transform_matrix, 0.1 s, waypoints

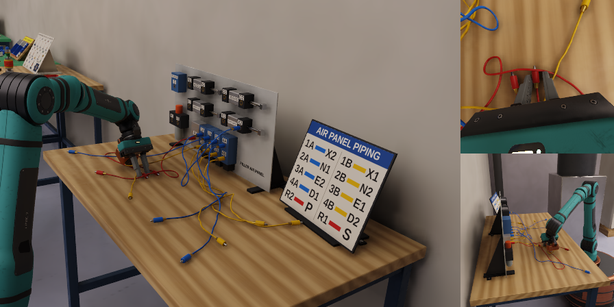R 510 440 16, 17 -52 -84, -95 -31 0, 23. Base. Camera 193 -1059 617, 38 87 -32, 92 -38 5
matrix: 0.258 -0.951 0.169 0.510 -0.796 -0.309 -0.520 0.440 0.547 0.000 -0.837 0.016; gripper: 0.023
base: 0.000 0.000 0.000

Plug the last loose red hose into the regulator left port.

matrix: 0.252 -0.954 0.164 0.510 -0.799 -0.300 -0.521 0.440 0.546 0.000 -0.838 0.016; gripper: 0.000
